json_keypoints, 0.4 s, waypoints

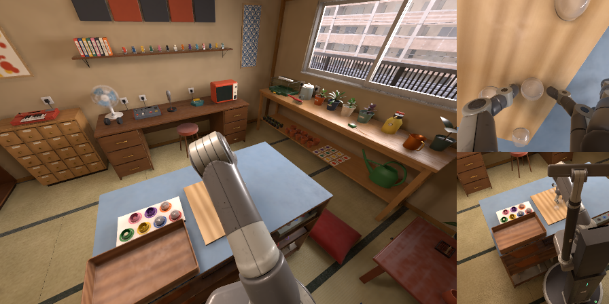R 633 -22 41, 1 -1 -100, 57 -82 2, 54, tips 0 -40 176, 30 125 157, 0 37 178, -30 125 157. Base. Camera 24 135 854, 77 -20 -61, -25 -97 0
{"arm": {"points": [632.1, -20.5, 160.5, 612.2, 8.2, 39.9, 654.6, -52.4, 41.1], "thumb": [0.0, -39.8, 176.0], "index": [30.3, 124.7, 156.7], "middle": [0.0, 37.5, 177.8], "ring": [-30.3, 124.6, 157.1]}, "base": [0.0, 0.0, 0.000]}

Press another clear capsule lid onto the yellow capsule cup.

{"arm": {"points": [631.7, -20.6, 159.7, 615.2, 3.4, 39.2, 651.0, -47.7, 40.2], "thumb": [0.0, -33.5, 176.0], "index": [30.3, 124.8, 156.6], "middle": [0.0, 31.0, 177.8], "ring": [-30.3, 124.3, 157.5]}, "base": [0.1, 0.0, -0.001]}
